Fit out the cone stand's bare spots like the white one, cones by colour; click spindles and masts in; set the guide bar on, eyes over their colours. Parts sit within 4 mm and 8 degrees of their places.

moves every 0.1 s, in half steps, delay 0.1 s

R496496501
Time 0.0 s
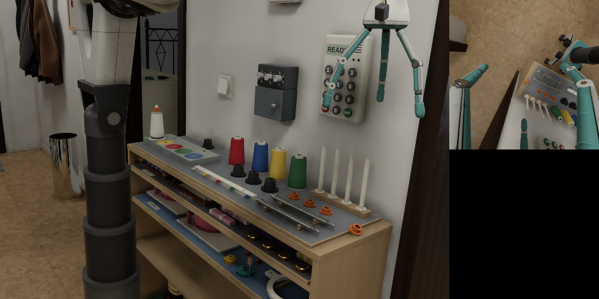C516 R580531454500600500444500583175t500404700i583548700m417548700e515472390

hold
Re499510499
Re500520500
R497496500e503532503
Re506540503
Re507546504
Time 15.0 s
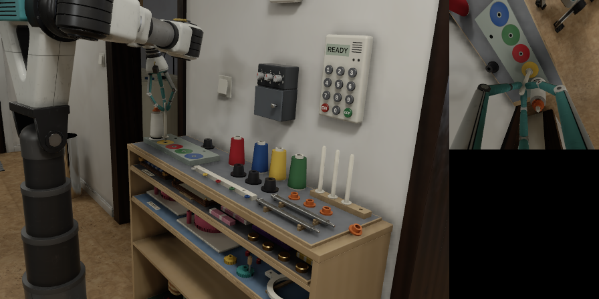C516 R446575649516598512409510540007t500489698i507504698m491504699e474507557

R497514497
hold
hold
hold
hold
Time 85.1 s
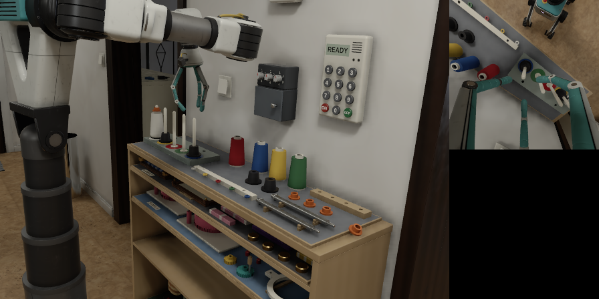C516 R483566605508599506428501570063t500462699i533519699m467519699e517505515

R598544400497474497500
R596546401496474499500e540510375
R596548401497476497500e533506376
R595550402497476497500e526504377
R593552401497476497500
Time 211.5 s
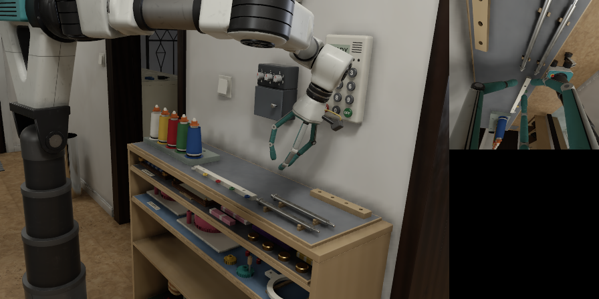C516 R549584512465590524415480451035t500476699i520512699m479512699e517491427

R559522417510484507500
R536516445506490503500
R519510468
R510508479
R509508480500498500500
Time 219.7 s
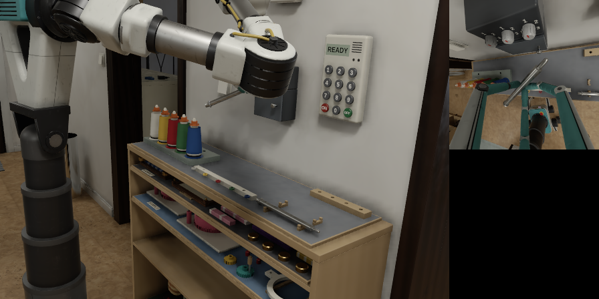C516 R517540565499590543508543410008t500484699i506505698m495505697e523515453

R428482604517462469500
R428484604517462469500e503518583
R429484605517462469500t500525491i495482495m504483496e513466562
R429484605517462469500e523408544
R429482602517462469500e528368532
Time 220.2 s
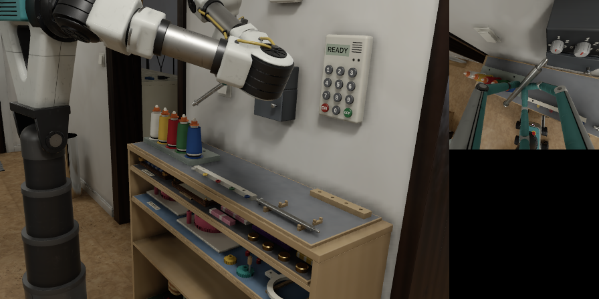C516 R504537588506584553542547422008t500484699i506505698m495505697e525513470

R431484601516462471500e522358537
R432486599516462471500e511362551
R434488601516462471500e503374558
R435486602517462469500e492384566
R434486601517462469500e485394571
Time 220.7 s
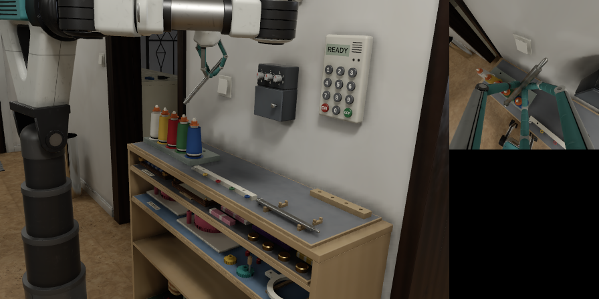C516 R490534610507576564570542442008t500484699i506505698m495505698e527486483

R435484602517462469500e475404580
R432486602517462469500e469414583
R433488604517462469500e465422582
R433490604516462471500e458436589
R433494604516462471500t500526490i494482494m503483495e456450587
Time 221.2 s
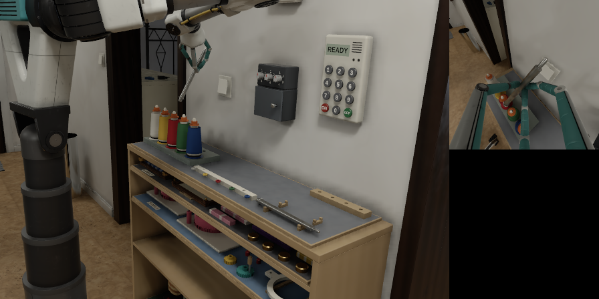C516 R477531632504567574590530468008t500484699i506505698m495505698e521468502

R433502604517462469500e455468588
R433516604517462469500e453484590
R436536601517462469500e452500591
R438556597516464471500e451514593
R444584585513468473500e453538590
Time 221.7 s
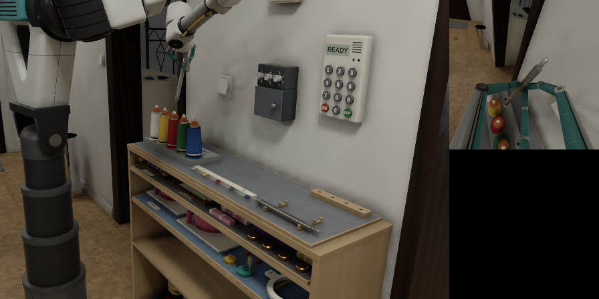C516 R464535654497557582599511496008t500484699i506505698m495505697e510463521

R451604573512474478500e459564584
R464618552507482485500e471582567
R474618534506488492500e481586549
R486604517e493586530
R490586507e496580518
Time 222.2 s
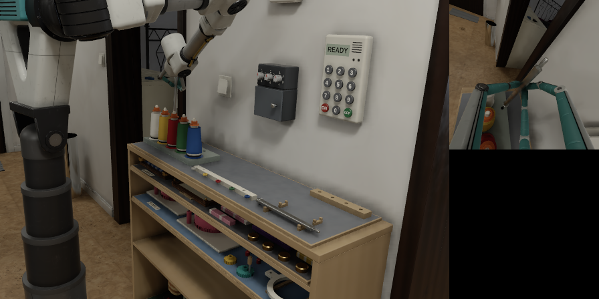C516 R456557665492553584600500509008t500484699i506505698m495505697e504477535

R496560501e504560507
R497542500e503546506
R497522500e501528504
R496516499e501522501
Re501514501
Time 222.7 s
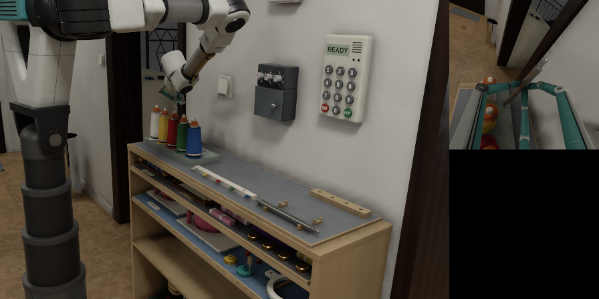C516 R456567665492553584600500509008t500484699i506505698m495505697e504486536

hold
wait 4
R499498499
R499500499
hold
hold
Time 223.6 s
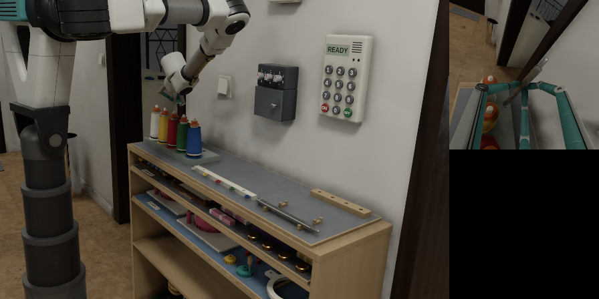C516 R456568665492553584600500509008t500484699i506505698m495505697e504487536

hold
R497506500506500494500
R497514500511500492500
R497522500511500492500
R500520500
hold
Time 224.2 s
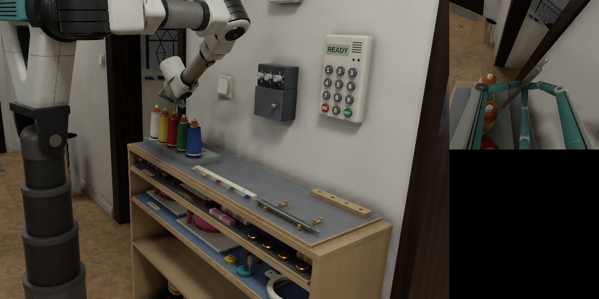C516 R456570665494549587600496509008t500484699i506505698m495505697e504493535

R497502500
R497496500
hold
hold
hold
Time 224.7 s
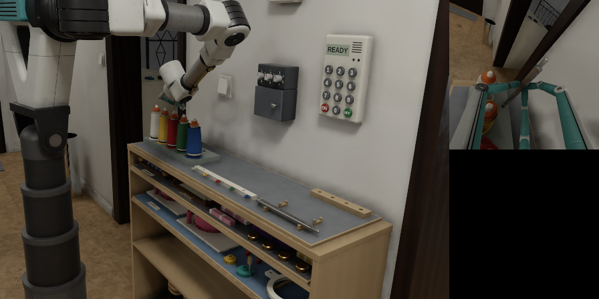C516 R456571665494549587600496509008t500484699i506505698m495505697e504494535

R497502500
R496506501
R496510501
R496510501
R497514500
R496516499
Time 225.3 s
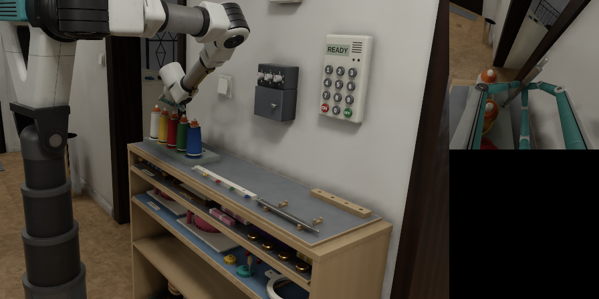C516 R456573666494549587600496509008t500484699i506505698m495505697e504496535

R496512499
R497506500
hold
hold
hold
R497502500
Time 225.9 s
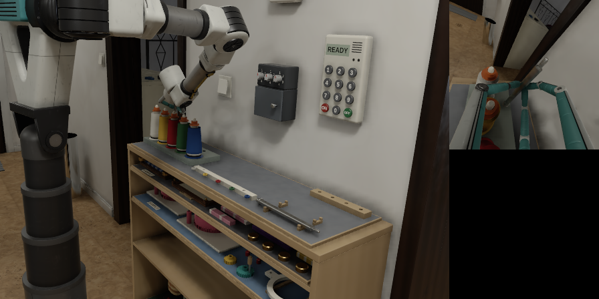C516 R456575666494549587600496509008t500484699i506505698m495505697e504498535

R497508500501500501500
R497512500
R499510499
hold
R496502499
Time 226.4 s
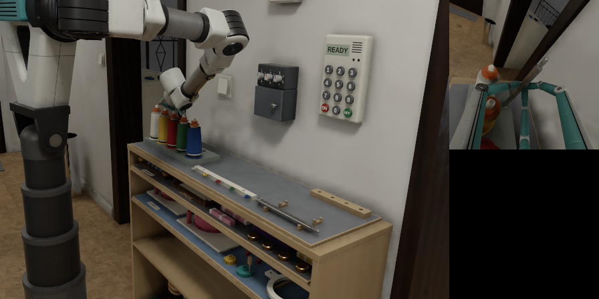C516 R457577666494548588600496509008t500484699i506505698m495505697e504500535

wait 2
Rt500513495i496492497m502493498
R497500500t500500501i499500500m500500501
Rt500499500i501500500m499500500
Rt500499500i502500500m498501500
Rt500499499i502500499m497501499
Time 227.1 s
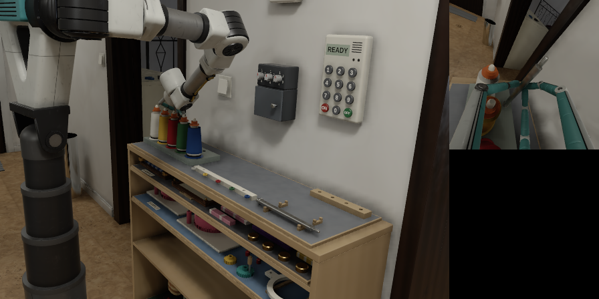C516 R456577666494548588600497509012t500481700i508507698m495506697e504500535

Rt500498500i502501500m497501500
Rt500491500i512505501m489505501
Rt500486500i517508501m483508502
R497494491t500484500i519509501m480510502
R497488483t500484500i517509500m481510501
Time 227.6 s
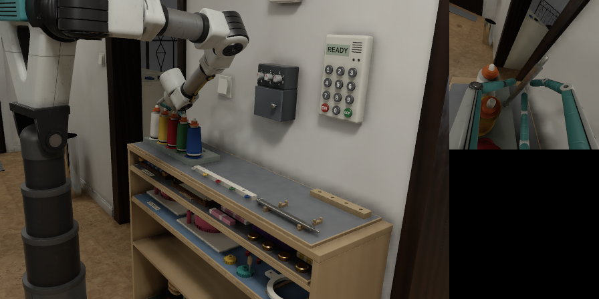C516 R456577666494548588600497509046t500467700i524515699m477514699e504500535

R500476466t500486500i514508501m484509501
R501460455500502500500t500492500i510505500e526466472
R503434452496508504500t500498500e526436472
R505412459491516508500
R506400477487526513500
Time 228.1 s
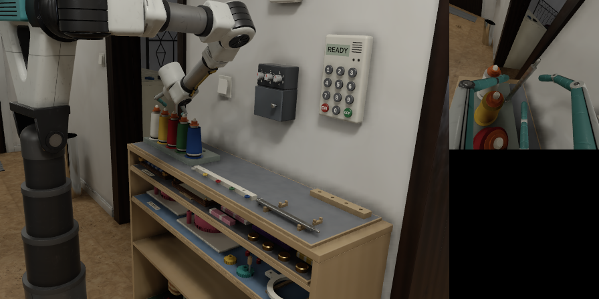C516 R458568658496549587600499506077t500455700i539522699m462522700e508491530

R506400492484536515500
R504406507483540520500
R503408514481542521500
R505410520481542521500
R505410523480544520500e433392526
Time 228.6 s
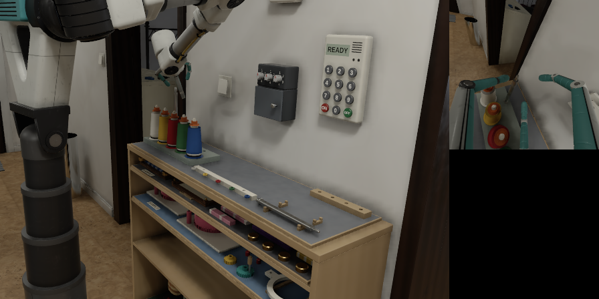C516 R460551658509558581598510482077t500455700i539522699m461522700e503470533

R505412526480544520500e426398524
R504412527481544521500
R505412528481544521500
R507412530481544521500
R509412533481542521500
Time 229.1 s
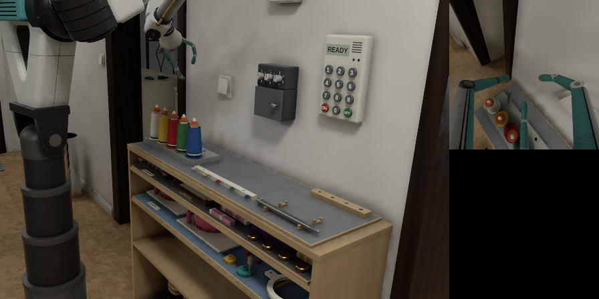C516 R463532663523572566584520449077t500455700i539522699m461522700e485447539

R509416535480542522500
R508420537481542521500
R499424540481540521500e453538552
R485434528483538520500e457552556
R469448514483536520500
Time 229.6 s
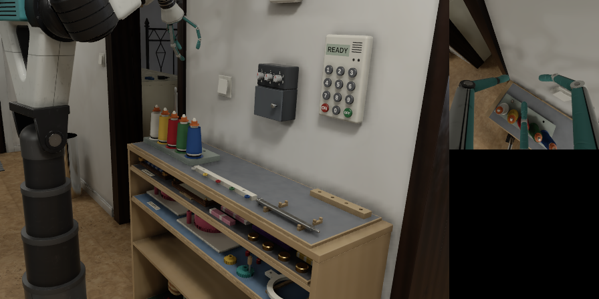C516 R465517670528583548562523425077t500455700i539522699m461522700e473447547

R456472498484536518500
R445496487486536517500
R449528485484538518500
R463556491483540520500
R477576497481540521500
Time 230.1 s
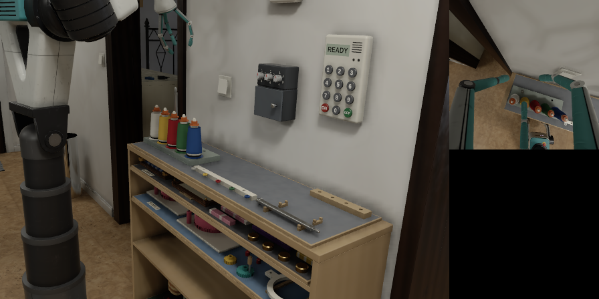C516 R456518667526591531537520409077t500455700i539522699m461522700e462453556

R484586501483540520500
R492596500486534517500
R493604498489526511500
R497600497
R497586497
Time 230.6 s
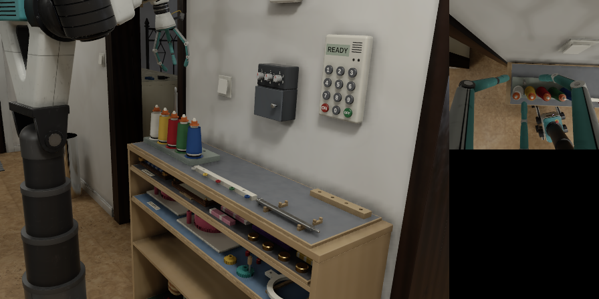C516 R454538667521597516514513402077t500455700i539522699m461522700e453469563

R500562497500502500500
R500540497
R500522497
hold
hold
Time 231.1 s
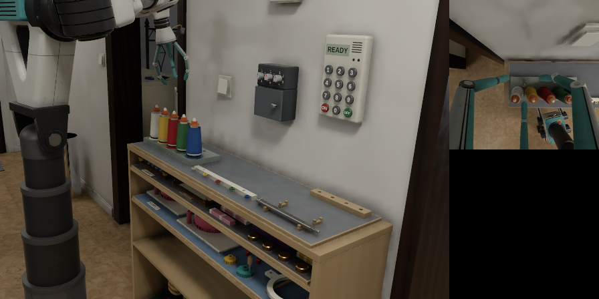C516 R454547667521597515513513402077t500455700i539522699m461522700e454473564

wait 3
R499498496
hold
hold
R499498496
hold
hold
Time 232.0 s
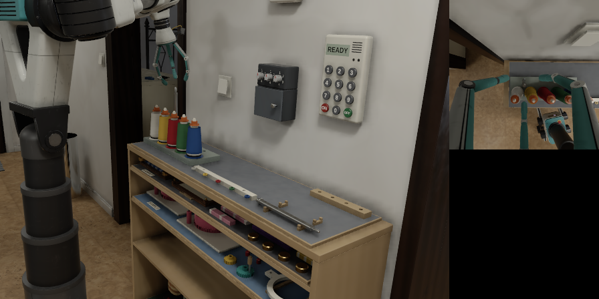C516 R455547666521597516514513402077t500455700i539522699m461522700e455473564

hold
R499508496t500505500i496498500m505497500
R499522496t500511500i491495500m509494500
R499540496500502500500t500512500i490494500m511494500
R497550497t500512500i490494500m511494500
R497546497t500512500i490494500m511494500
R497534497t500512500i490494500m511493500
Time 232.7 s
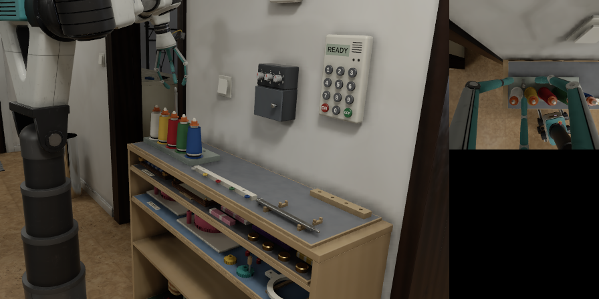C516 R455554666521597515513513402048t500470700i527515699m474515700e456477564

R499520496t500512500i490494500m511493500
Rt500513500i490495500m511493500
Rt500511500i490495500m506497499
R499498499t500506500i491495500m506497499
Rt500503500i496498500
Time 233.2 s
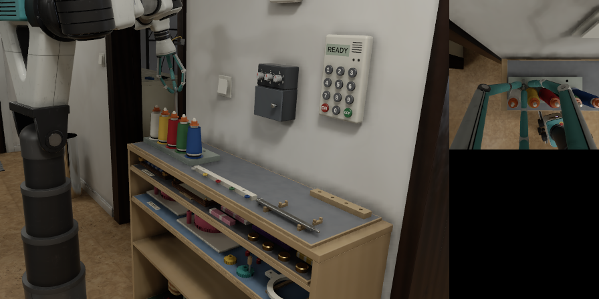C516 R455558666521597515513513402011t500490700i512507699m489506700e457479564

Rt500503499i499499499
Rt500507497i494496497m507496497
Rt500511496i489494495m511493495
Rt500508497i490494496
Rt500509497i488493495m512493495
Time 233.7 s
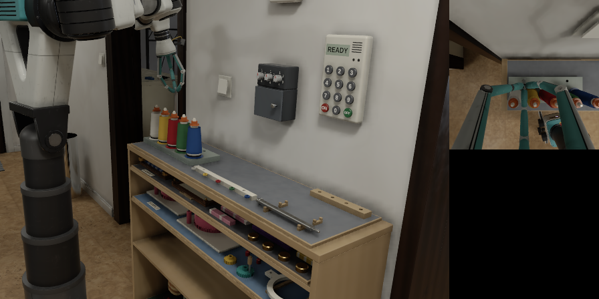C516 R455558666521597515513513402004t500493699i508505698m493505698e456479564

hold
hold
R497506497t500507498i492495497m509495497
R497514497t500506498
R499522496m508495497
R499530496t500508498i490495497m508495497
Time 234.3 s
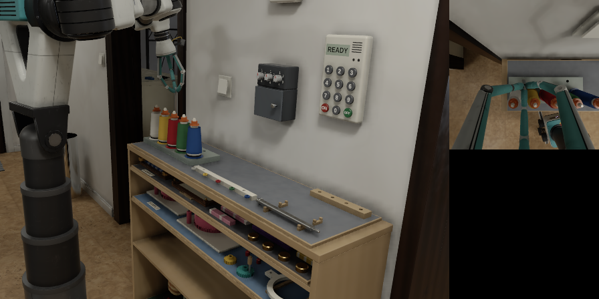C516 R455558666521596516513513402003t500493699i509504698m494504698e456479564

R500538497499500501500t500509497i488495496m509495497
R499540499t500513495i481493492m508495498
R496540499i483493493m509495497
R501536499t500514495i482492493m510494497
R504524499t500518494i477489491m515491495
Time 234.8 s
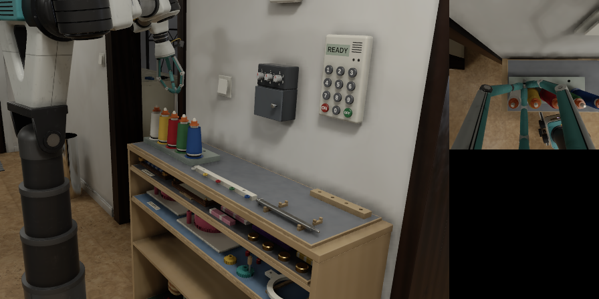C516 R454560666521596517513514402002t500493698i511504698m498502695e456481565

R504510499t500519493i476489490m516491494
R504500499e500494497
R504490499e497488497
R503490497
R501490496i476487489m516489492
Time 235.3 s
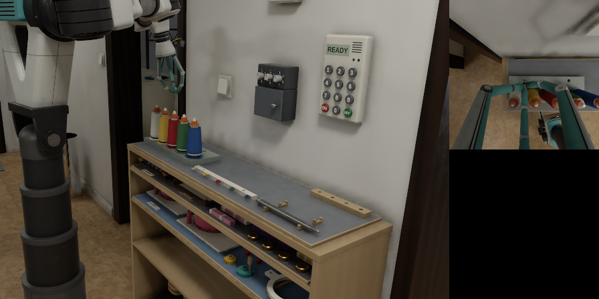C516 R454559666520597515513513402001t500494698i510505698m498503696e456480564

Rt500516494i477486490m516489493
Rt500515494i479486490
Rt500509497i487490495m509495497
Rt500510496i486490494m510496496
Rt500507498i490492496m506498498
R500492497t500506498i490494496m505498498
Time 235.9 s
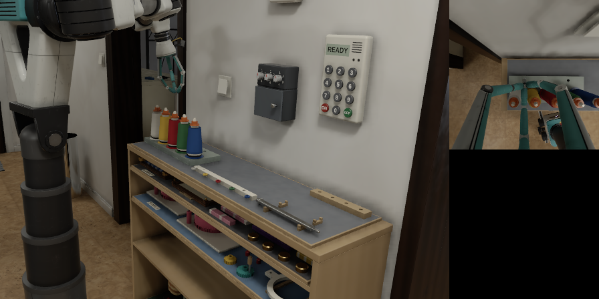C516 R454559666520597515513513402002t500493699i511505699m497503697e456479564

R499490496i491494496m504498498
Rt500505498
R499492496i492495497m504498498
hold
Ri493495497
Rt500504499
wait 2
R499492496
R497492494t500503499i494495498m503499499
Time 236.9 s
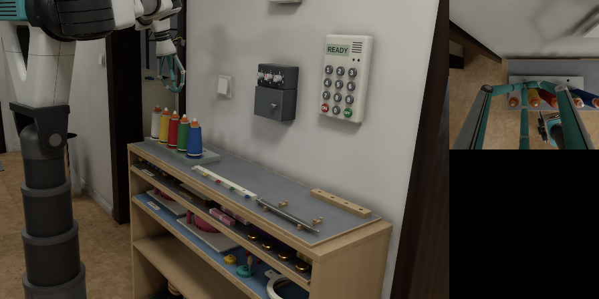C516 R455558666520597515513513402003t500493699i511505700m496503697e456479564

Ri495496498m502499500
hold
R499494496
Rt500503499m500500499
Rt500502499i496497498m499500500
Ri498498498m498501500
R499494496i497498498m498500501
Rt500504499i495496498m500499500
R499494496
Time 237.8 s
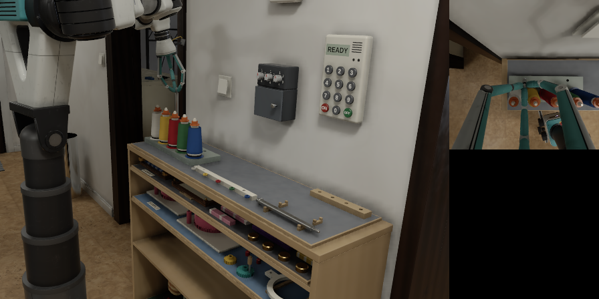C516 R455558666520597515513513402005t500492700i511505699m495503698e456478564

Rm502499499
hold
hold
R499492496
R499490496
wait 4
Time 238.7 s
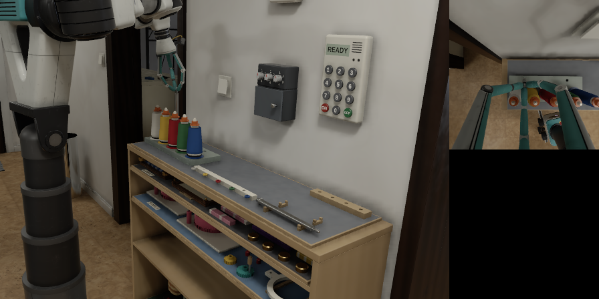C516 R455557666520597515513513402004t500492700i511505699m495503697e456478564

R499502496
R499510496i497496498m500500501
R499516496
R497522497
R497526497
R497528497i496498499
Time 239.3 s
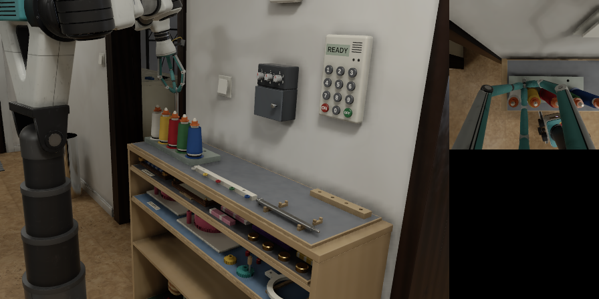C516 R454559666521597516513513402005t500492700i512504699m496503698e456480564

R499530496t500504498i494498498
R500534497t500506497i491496497m500499500
R501534499t500508497i488496496m504497499
Rt500513495i482494494m509495497
R500520500t500519493i475490490m516491494
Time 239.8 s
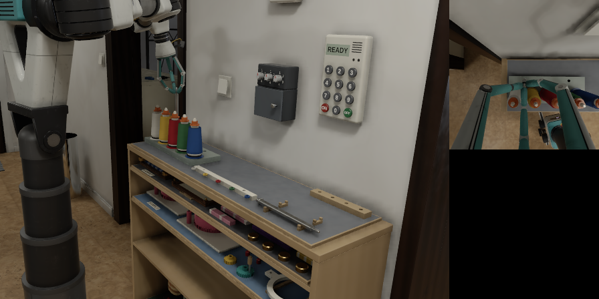C516 R454560666521596517513514402004t500492699i512503698m497502695e456481564

R500506500t500519493i474489490m517490494
R500496500t500519493m517490493
R499488499
R500488497
R499488496
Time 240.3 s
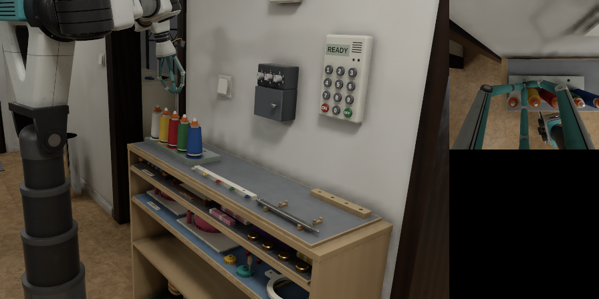C516 R454559666520597515513513402002t500493699i511504699m497503697e456480564

Rt500517493i477487490m516489492
Rt500515494i479487491m515490493
Rt500514495i481488492m513491494
Rt500512496i483488492
Rt500510497i485489493m510493496
